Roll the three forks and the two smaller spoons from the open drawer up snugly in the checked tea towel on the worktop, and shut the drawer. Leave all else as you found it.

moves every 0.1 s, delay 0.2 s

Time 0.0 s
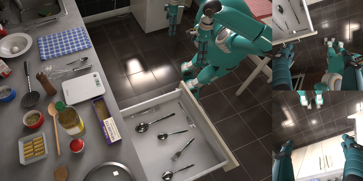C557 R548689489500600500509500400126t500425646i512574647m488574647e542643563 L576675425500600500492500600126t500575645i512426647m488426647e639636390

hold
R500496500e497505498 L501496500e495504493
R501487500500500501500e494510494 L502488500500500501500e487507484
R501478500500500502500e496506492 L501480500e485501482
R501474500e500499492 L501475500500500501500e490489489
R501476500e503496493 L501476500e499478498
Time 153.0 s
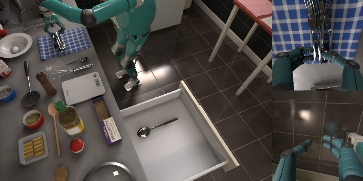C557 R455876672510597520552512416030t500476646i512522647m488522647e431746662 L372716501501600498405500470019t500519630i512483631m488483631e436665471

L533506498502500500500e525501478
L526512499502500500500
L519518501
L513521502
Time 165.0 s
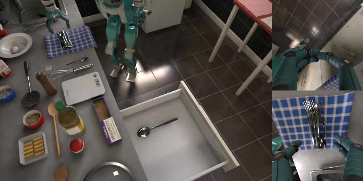C557 R376708498500600501407501464089t500446646i512552647m488552647e339663561 L503699502500600500448500415000t500506628i512497630m488497630e573651521

hold
hold
hold
hold
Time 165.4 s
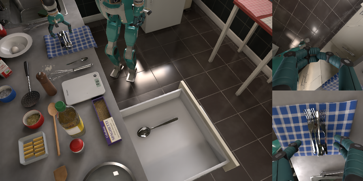C557 R378710495500600500407500464089t500446646i512552647m488552647e341665559 L503699502500600500448500415000t500506628i512497630m488497630e573651521

hold
hold
R500500500
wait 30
R500508501
R500516503500499500500
R500520504
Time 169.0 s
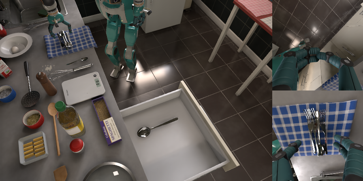C557 R378712495500600500407500464089t500446646i512552647m488552647e340665559 L503699502500600500448500414000t500506628i512497630m488497630e573651521

R500520504e496506504
R500519504
R500516504
R500508502
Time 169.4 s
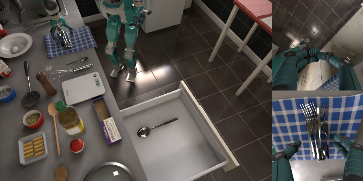C557 R378720497500600500407500463089t500446646i512552647m488552647e339669560 L503699502500600500448500414000t500506628i512497630m488497630e573651521

R500503500
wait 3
R500501500
R500503500
R500505500
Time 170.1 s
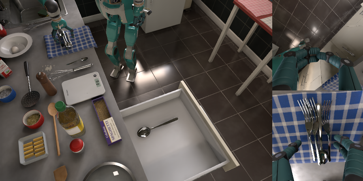C557 R378723497500600500407500463089t500446646i512552647m488552647e339670561 L503699502500600500448500414000t500506628i512497630m488497630e573651521

R500506500
R500506501
R500506501
R500506500
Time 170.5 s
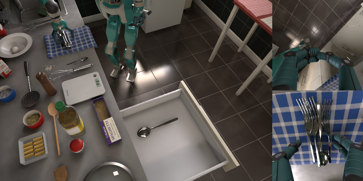C557 R378725497500600500407500463089t500446646i512552647m488552647e338671561 L503699502500600500448500415000t500506628i512497630m488497630e573651521

R500506499
R500506500
R500500500
R500499500
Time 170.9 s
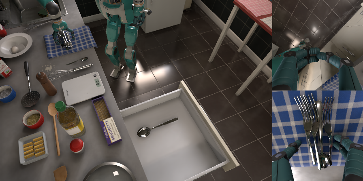C557 R378727498500600500407500463089t500446646i512552647m488552647e339672561 L503699502500600500448500415000t500506628i512497630m488497630e573651521

hold
hold
Ri500500499m500500499
hold
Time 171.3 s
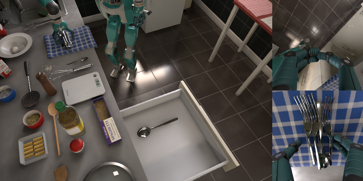C557 R378726498500600500407500463089t500446646i512552647m488552647e338672561 L503699502500600500448500415000t500506628i512497630m488497630e573651521

R500499500
R500497500
Rt500508500i500491501m500491501
R500498500t500512500i500487501m500487501
Ri500487500m500487500
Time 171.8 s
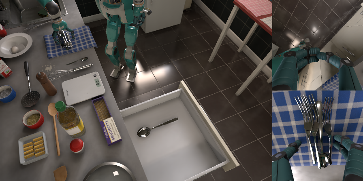C557 R378726498500600500407500463086t500448646i512550646m488550646e338671561 L503699502500600500448500415000t500506628i512497630m488497630e573651521

Rt500507500i500488500m500488500
Rt500504500i500488500m500502500
Rt500504500i500488500
Rt500510500i500501500
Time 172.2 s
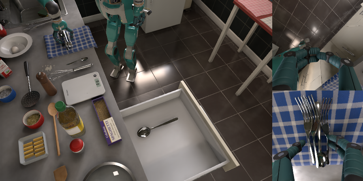C557 R378725498500600500407500463061t500459646i512534647m488539647e338671561 L503699502500600500448500414000t500506628i512497630m488497630e573651521

Rt500512500i500503500
Rt500512500
Rt500501499i500497499m500498499
Rt500501499i500491499m500495500
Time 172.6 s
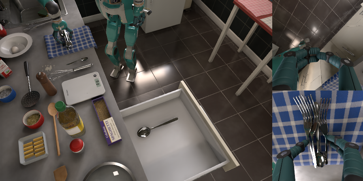C557 R378725498500600500407500463053t500469646i512535647m488543647e338671561 L503699502500600500448500414000t500506628i512497630m488497630e573651521

Rt500503498i500488498m500492499
Rt500508498i500489499m500492500
Rt500508498i500493499
Rt500510498i500492499m500492499
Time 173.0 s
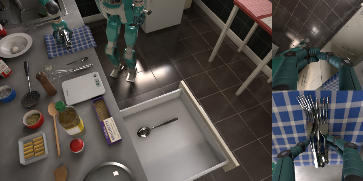C557 R378725498500600500407500463043t500471645i512526646m488536646e338671561 L503699502500600500448500415000t500506628i512497630m488497630e573651521

Rt500509498i500492499m500493499
Rt500508499i500492499m500493499
Rt500507499i500493499m500494500
Rt500506499i500493499m500494500
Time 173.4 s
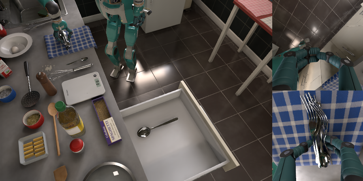C557 R378725498500600500407500463026t500481643i512519645m488529645e338671561 L503699502500600500448500415000t500506628i512497630m488497630e573651521

Rt500506499i500493499m500494499
Rm500494499
Rt500493503i500506502m500496501
Rt500490503i500509502m500497502
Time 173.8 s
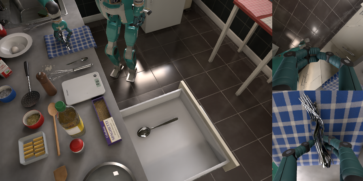C557 R378725498500600500407500463018t500485643i512515645m488524645e338671561 L503699502500600500448500415000t500506628i512497630m488497630e573651521

Rt500490503i500510502
Rt500496501i500504501
Rt500501500i500501500
Ri500498500
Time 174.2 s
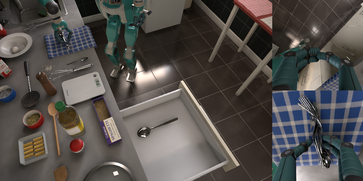C557 R378725498500600500407500463031t500475646i512524647m488522647e338671561 L503699502500600500448500415000t500506628i512497630m488497630e573651521

hold
hold
Rm500499499
hold
hold
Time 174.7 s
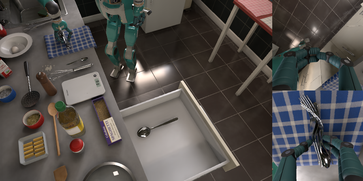C557 R378725498500600500407500463028t500477646i512522647m488522647e338671561 L503699502500600500448500415000t500506628i512497630m488497630e573651521

Rt500495500i500505500m500504500
Rt500493500i500507500m500508500
Rm500508500
Rm500507499
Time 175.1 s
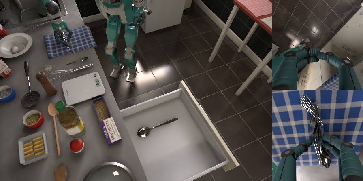C557 R378725498500600500407500463035t500473646i512525647m488525647e338671561 L503699502500600500448500415000t500506628i512497630m488497630e573651521

hold
hold
hold
Rm500499500
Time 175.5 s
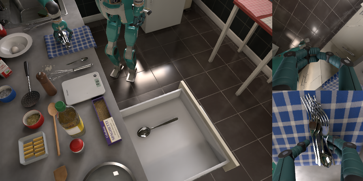C557 R378725498500600500407500463044t500470646i512529647m488532646e338671561 L503699502500600500448500414000t500506628i512497630m488497630e573651521

Rm500498500
Rm500497501
R500497500
R500487500m500497500
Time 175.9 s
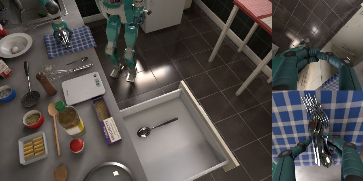C557 R378725498500600500407500463043t500470646i512529647m488531647e338671561 L503699502500600500448500415000t500506628i512497630m488497630e573651521

R500477500
R499473500
R496472498t500501500i500499500m500498500
R489474494m500499500
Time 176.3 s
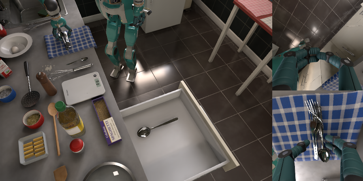C557 R378717497500600500407500463042t500470646i512529647m488529646e339668561 L503699502500600500448500415000t500506628i512497630m488497630e573651521

R481478489500499499500
R472486485501499497500
R466493482501500497500
R463499481501500498500
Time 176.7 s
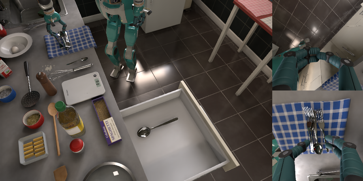C557 R370708493503600501407503462040t500471646i512528647m488528646e339664560 L503699502500600500448500414000t500506628i512497630m488497630e573651521

R464503482
R470506486500500500500
R478506490
R489504495
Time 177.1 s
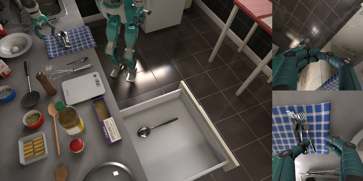C557 R355709486505600502408505462040t500471646i512528647m488528646e341664558 L503699502500600500448500415000t500506628i512497630m488497630e573651521

R497501499
hold
hold
hold
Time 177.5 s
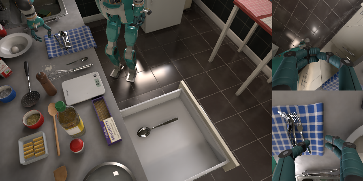C557 R352710485504600502408505462040t500471646i512528647m488528646e342664557 L503699502500600500448500415000t500506628i512497630m488497630e573651521

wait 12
R508500505500500501500t500492500i500508500m500508500
R515501510499500502500t500484500i500516500m500516500
R518501512499500502500t500477500i500524500m500523500e493498509
R519501513499501502500t500477499i500524499m500524500
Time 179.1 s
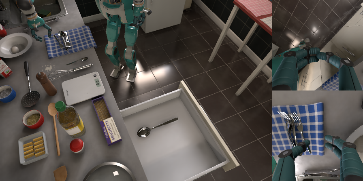C557 R354710486503600501407504462047t500467646i512531647m488531647e340664559 L502699502500600500448500415000t500506628i512497630m488497630e573651521

R519501513t500484499
R519503512500500501500
R517503509500500501500
R515504507
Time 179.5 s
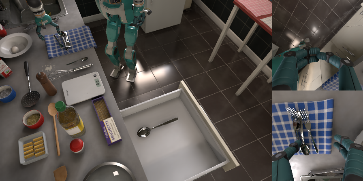C557 R363710492501600500407500463097t500443645i512556647m488556647e338664562 L503699502500600500448500415000t500506628i512497630m488497630e573651521

R514505506
R513506506
R513507506
R512509505
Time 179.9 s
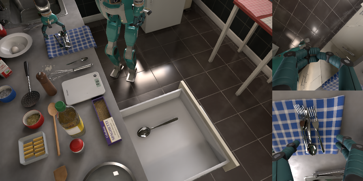C557 R369712495500600499407500463100t500441645i512558646m488558647e338665562 L503699502500600500448500415000t500506628i512497630m488497630e573651521

R510511504
R507512503
R504514501
R502516500
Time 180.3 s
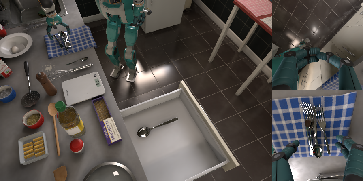C557 R374717497500600500407500463100t500441645i512558646m488558647e338668562 L503699502500600500448500415000t500506628i512497630m488497630e573651521

R501516500
R500515500
R502512501
R505508502
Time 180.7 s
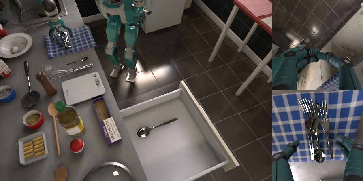C557 R375723497500600500407500463100t500441645i512558646m488558647e338671562 L503699502500600500448500415000t500506628i512497630m488497630e573651521

R507504503
R507502503
R508501504
R508501504
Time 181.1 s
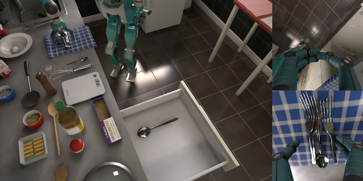C557 R377726498500600500407500463100t500441645i512558646m488558647e338672562 L503699502500600500448500415000t500506628i512497630m488497630e573651521

R508500503
R508500503
R505500502
hold
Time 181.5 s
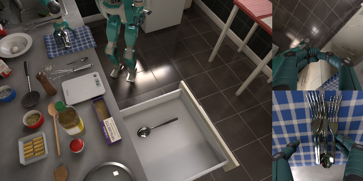C557 R381726500500600499407500463100t500441645i512558646m488558647e338673561 L503699502500600500448500414000t500506628i512497630m488497630e573651521

hold
hold
hold
hold
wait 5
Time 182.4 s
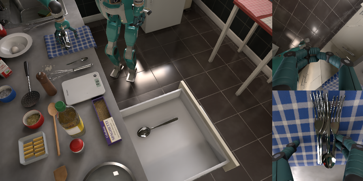C557 R381726500500600500407500463100t500441645i512558646m488558647e339673561 L503699502500600500448500415000t500506628i512497630m488497630e573651521

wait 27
R498497499
R495493498
R495487498
R495482498t500507500i500495500m500496500e500487499
R492479496t500515500i500487500m500488500
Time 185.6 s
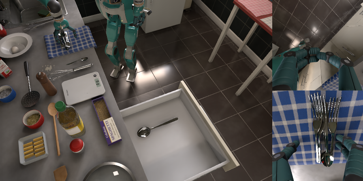C557 R380722499500600500407500463100t500441645i512558646m488558647e338671561 L502699502500600500448500415000t500506628i512497630m488497630e573651521

R487479493501500499500t500513500i500487500m500488500
R481481490i500487500m500488500
R475482486501500498500i500487500m500488500
R472486484501499498500t500502500i500487500m500488500
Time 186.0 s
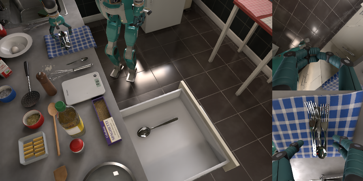C557 R374714496501600501407501463074t500454645i512545646m488546647e338666561 L503699502500600500448500415000t500506628i512497630m488497630e573651521

R471491484501499498500t500505500i500488500m500488500
R470495484t500507500i500495500m500489500
R469497484t500512500i500495500m500495500
R473500487500500500500t500512500m500495500
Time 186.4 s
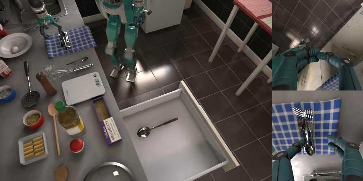C557 R362710489504600502407505462057t500459645i512532646m488533647e340664559 L503699502500600500448500414000t500506628i512497630m488497630e573651521

R479500489t500502500i500497500
R488500494t500504499i500493499m500493499
R496500498499500500500t500501500i500499500m500499500
Rt500507499i500498500m500497499
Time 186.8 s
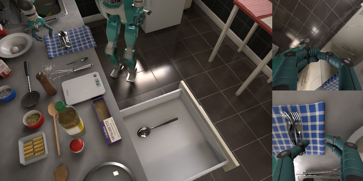C557 R352710485504600503408505462044t500467645i512528646m488528647e342664557 L503699502500600500448500414000t500506628i512497630m488497630e573651521

Rt500502501i500502501m500502501
Rt500502500i500499500m500499500
Ri500501500m500502500
Ri500501500m500501500
hold
Rt500499500
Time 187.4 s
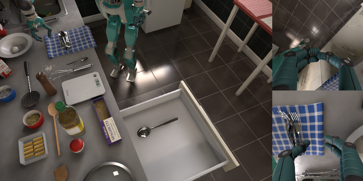C557 R352710485505600502408505462040t500471645i512528646m488528647e342664557 L503699502500600500448500415000t500506628i512497630m488497630e573651521

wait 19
R498512499500501500500
R496523498
R496527499
R497525499
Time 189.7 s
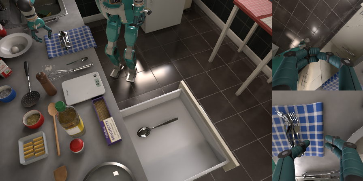C557 R352715485505600502407505463040t500471645i512528646m488528647e342666557 L503699502500600500448500414000t500506628i512497630m488497630e573651521

R499523499
R500519499
R500511500
hold
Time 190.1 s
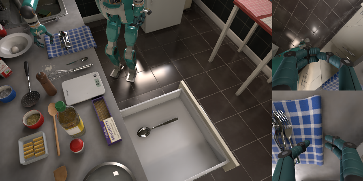C557 R351725484505600502407505463040t500471645i512528646m488528647e342671557 L503699502500600500448500415000t500506628i512497630m488497630e573651521

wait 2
R500501500
R500503500e499498500
R500505500e499499500
R500505500e500501500
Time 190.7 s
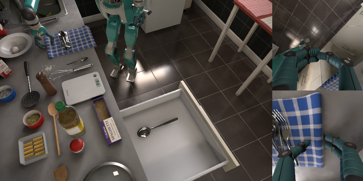C557 R351726484505600502407505463040t500471645i512528646m488528647e341671558 L503699502500600500448500415000t500506628i512497630m488497630e573651521

R501506500
R501507500
R500500500 L500500500
Rm500501501
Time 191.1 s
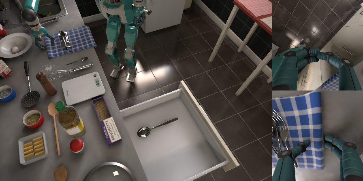C557 R351727484504600501407504463040t500471645i512528646m488527646e341671558 L503699502500600500448500415000t500506628i512497630m488497630e573651521

hold
hold
hold
hold
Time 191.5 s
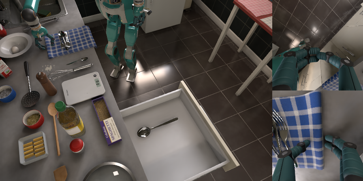C557 R351727484504600502407505463040t500471645i512528646m488527647e341671558 L503698502500600500448500415000t500506628i512497630m488497630e573651521

Rt500503500i500497500m500497500
Rt500504500i500495500m500495500
Rt500504500m500495500
Rt500504500i500495500m500495500
R501500500t500504500i500495500m500495500
Rt500504500m500495500
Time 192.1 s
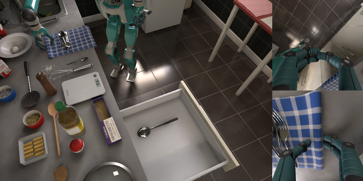C557 R351727484504600502407505463031t500475645i512523646m488523647e341671558 L503699502500600500448500414000t500506628i512497630m488497630e573651521

Rt500504500i500495500m500495500
Rt500504500i500496500m500495500
Rt500504500i500495500m500495500
Rt500504500i500495500m500495500
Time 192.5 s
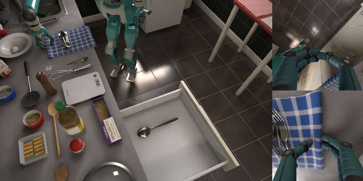C557 R351727484504600502407505463022t500479645i512518646m488517647e341671558 L503698502500600500448500415000t500506628i512497630m488497630e573651521

Rt500504500i500495500m500495500
Rt500505500i500495500m500494500
Rt500505500i500495500m500494500
Rt500506500i500495500m500494500
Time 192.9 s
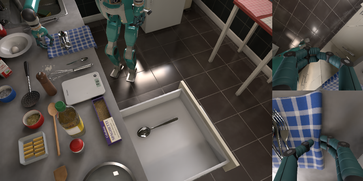C557 R351727484505600502407505463014t500482646i512513647m488512647e341671558 L503698502500600500448500415000t500506628i512497630m488497630e573651521

Rt500502499i500494500m500493499
Ri500493500m500492499
Ri500493499m500492499
Ri500493499m500492499
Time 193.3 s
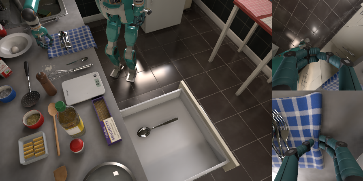C557 R351727484505600502407505463010t500481646i512508648m488507648e341671558 L503699502500600500448500414000t500506628i512497630m488497630e573651521

Ri500493499
Rt500507498i500495498m500495497
Rt500517493i500489494m500488493
Rt500526488i500483490m500482490
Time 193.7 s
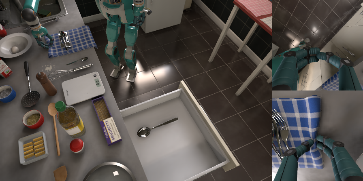C557 R351727484505600502407505463005t500481646i512504647m488503648e341671558 L503699502500600500448500415000t500506628i512497630m488497630e573651521

Rt500526486i500482489m500481489
Rt500525487i500482490
hold
hold
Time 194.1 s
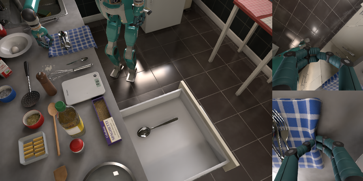C557 R351727484505600502407505463000t500485645i512502646m488502646e341671558 L503699502500600500448500415000t500506628i512497630m488497630e573651521

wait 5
R501493501499500501500
R503486502499500503500
R505482502498500504500
R508481504498500505500
R513478506498500506500
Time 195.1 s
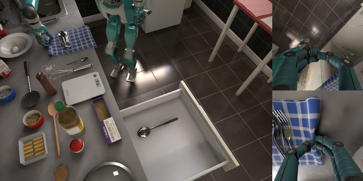C557 R352722485501600500407501463000t500485645i512502646m488502646e340669558 L503698502500600500448500414000t500506628i512497630m488497630e573651521

R519476508498500507500
R523477510497500508500
R525479511497500509500
R526483511497500509500
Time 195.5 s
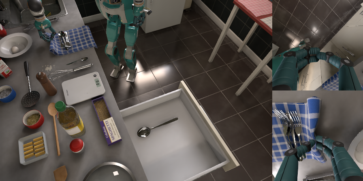C557 R360712488490599496408489463000t500485645i512502646m488502646e339664560 L503698502500600500448500414000t500506628i512497630m488497630e573651521

R526487510496500510500
R526491510496500511500e506489494
R525495511496501512500e509486492
R525502510496501513500e511486490
